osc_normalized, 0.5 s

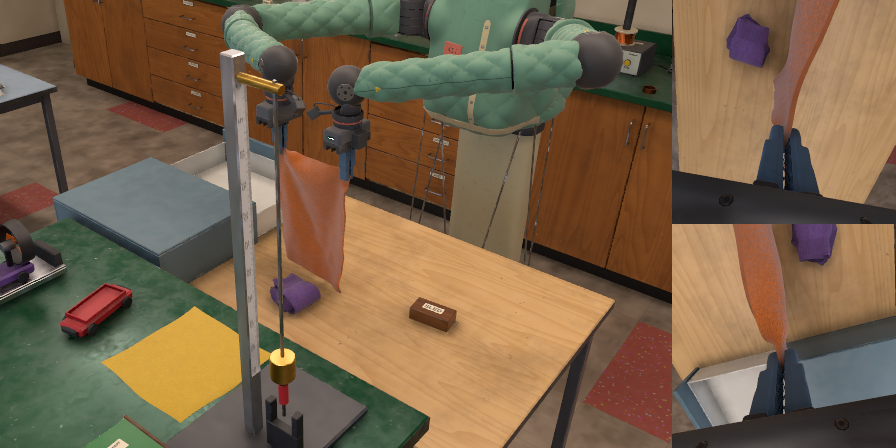R 824 -110 333, 1 0 -100, 100 -1 1, 4. L 826 101 334, 0 1 -100, -100 0 0, 4. Base. Camera 1967 1014 1065, -66 -55 -51, -64 76 2

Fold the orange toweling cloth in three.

[0.000, 0.000, 0.000, 0.000, 0.000, 0.000, 1.00, 0.000, 0.000, 0.000, 0.000, 0.000, 0.000, 0.88, 0.000, 0.000, 0.000]
